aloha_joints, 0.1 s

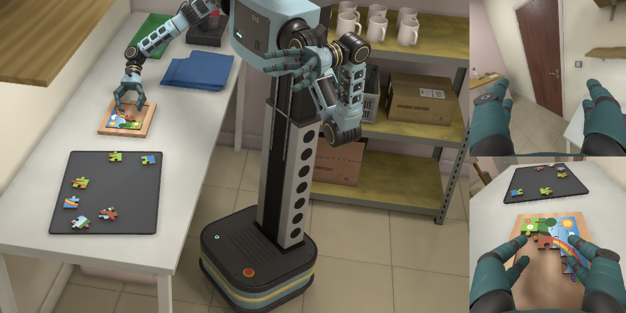R joints -17 53 -6 67 133 -59 -20, 384 -403 52, 50 68 -54, 78 -62 -5, 59, tips 19 -38 131, 19 38 131, -19 39 131, -19 -38 131. L joints 3 45 73 132 -97 85 -100, 360 470 628, 99 -8 -7, -9 -99 -12, 112, tips 19 66 131, 19 -66 131, -19 -66 131, -19 66 131. Torso joints 831. Base. Camera 1235 1504 1381, -47 -65 -60, -83 56 4
[0.060, 0.780, 1.282, 2.303, -1.691, 1.491, -1.742, 1.00, 0.019, 0.066, 0.131, 0.019, -0.066, 0.131, -0.019, -0.066, 0.131, -0.019, 0.066, 0.131, -0.290, 0.933, -0.112, 1.167, 2.314, -1.022, -0.346, 0.53, 0.019, -0.038, 0.131, 0.019, 0.038, 0.131, -0.019, 0.039, 0.131, -0.019, -0.038, 0.131, 0.831, 0.000, 0.000, 0.000]

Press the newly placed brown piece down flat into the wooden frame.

[0.059, 0.779, 1.279, 2.305, -1.693, 1.489, -1.741, 1.00, 0.019, 0.066, 0.131, 0.019, -0.066, 0.131, -0.019, -0.066, 0.131, -0.019, 0.066, 0.131, -0.268, 0.926, -0.138, 1.137, 2.322, -1.027, -0.366, 0.53, 0.019, -0.038, 0.131, 0.019, 0.038, 0.131, -0.019, 0.038, 0.131, -0.019, -0.037, 0.131, 0.832, 0.000, 0.000, 0.000]
